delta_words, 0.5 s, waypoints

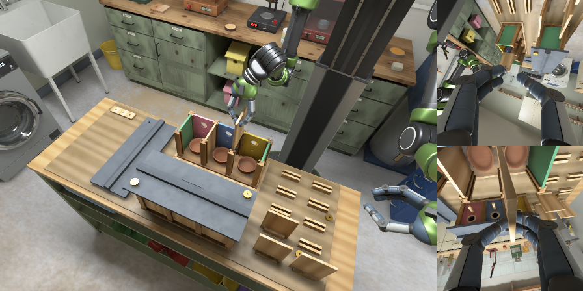R 98 621 605, -10 87 -49, 92 -10 -37, 3, tips 0 -10 145, 12 10 146, -12 10 146. L 390 513 249, -46 58 67, -69 25 -68, 21, tips 0 20 146, 12 -18 146, -12 -19 146. Base. Camera 936, 3 78 62, 100 -4 0

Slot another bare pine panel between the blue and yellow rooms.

R right 1 down 100 close 3t500512494i500489495m500489495 L right 0 open 1t500500500i500500500m500500500 B500500500
